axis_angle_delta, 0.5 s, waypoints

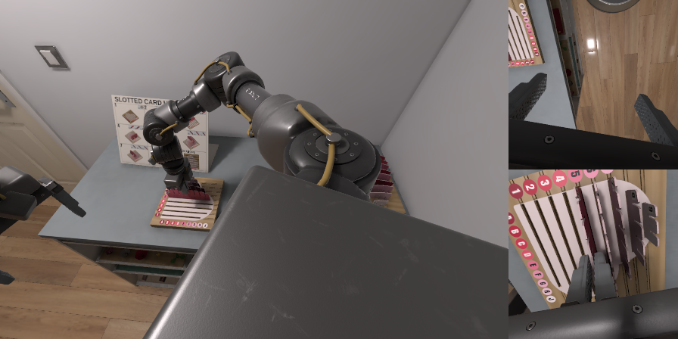R 510 -385 83, 0 0 -100, 33 -95 0, 6. L 454 -56 394, 0 0 -100, 0 100 0, 110. Base. Head -66 49. Camera 83 -71 730, 27 -60 -75, -91 -41 0

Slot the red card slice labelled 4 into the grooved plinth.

right position: -1.4 -1.7 4.9; gripper: 0.8
left position: 0.0 0.0 0.0
base: 0.0 0.0 0.0
